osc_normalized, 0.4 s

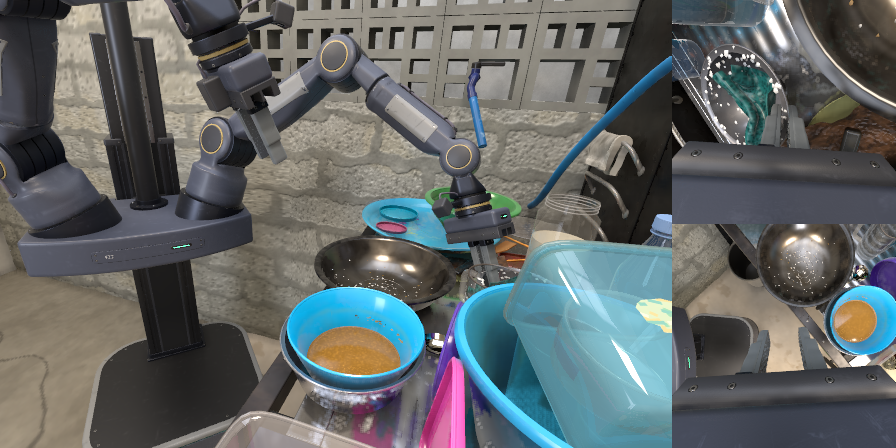R 478 189 1026, -7 40 -91, 99 17 0, 34. L 595 551 799, 46 5 -89, -88 -10 -46, 6. Camera 946 57 1108, -83 42 -37, 44 90 3

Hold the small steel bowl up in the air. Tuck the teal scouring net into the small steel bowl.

[-0.003, -0.001, 0.001, 0.000, 0.000, 0.000, 0.39, 0.010, -0.002, -0.015, 0.000, 0.003, 0.016, 0.45]
